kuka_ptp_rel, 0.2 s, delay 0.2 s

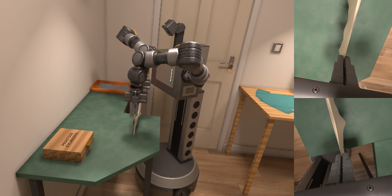R joints 122 -15 -99 97 -68 28 151, 378 107 130, 0 0 -100, 81 -58 0, 2. L joints 127 34 -122 112 -71 24 -142, 494 271 130, 0 0 -100, -82 57 0, 2. Torso joints 599. Base. Camera 950 1123 642, -48 -78 -40, -87 49 7

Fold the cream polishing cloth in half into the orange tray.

R: GRIP(1.1)
L: GRIP(1.0)
